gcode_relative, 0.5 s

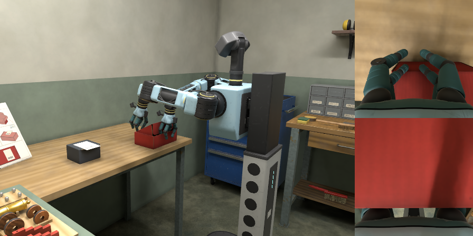R 458 6 58, 13 0 -99, 2 -100 0, 38, tips 18 -27 131, 19 26 130, -19 27 131, -19 -27 131. L 633 71 88, 28 0 -96, 1 -100 0, 22, tips 19 19 131, 19 -19 131, -19 -19 131, -19 20 131. Base. Camera -490 1178 508, 58 -78 -22, -80 -60 2

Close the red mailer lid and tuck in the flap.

T1 G91 G1 X-0.4 Y0.3 Z0.2 A0.0 B0.0 C0.0 S37.7
T1 M100 (index) 0.0 0.8 1.0
T2 G91 G1 X-66.7 Y16.1 Z48.1 A-0.3 B2.4 C-0.1 S11.7
T2 M100 (thumb) 0.0 -0.9 -0.1
T2 M100 (index) 0.0 2.3 -0.5
T2 M100 (middle) 0.0 1.9 -0.2
T2 M100 (ring) 0.0 -1.6 -0.2
